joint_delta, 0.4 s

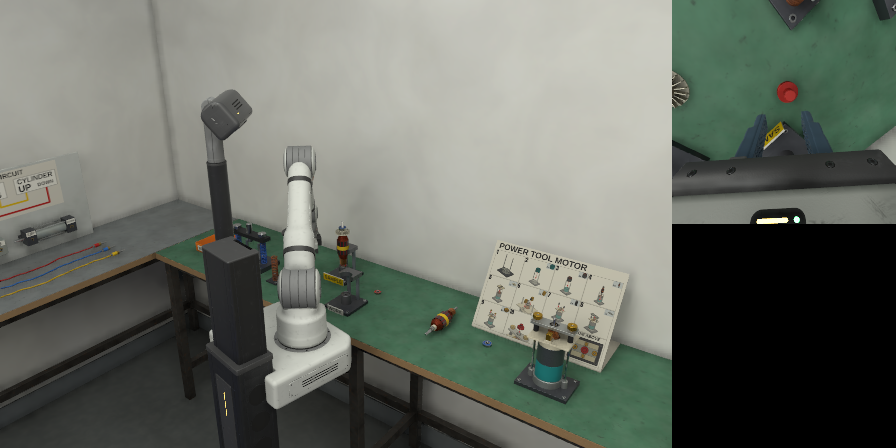R joints -50 41 102 0 25 78, 441 456 890, 14 16 -98, 45 87 21, 41. Torso joints 528. Base. Camera -795 -1213 1899, 59 71 -38, 77 -64 -3

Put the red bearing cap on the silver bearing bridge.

R489527479501489500500 B500500500
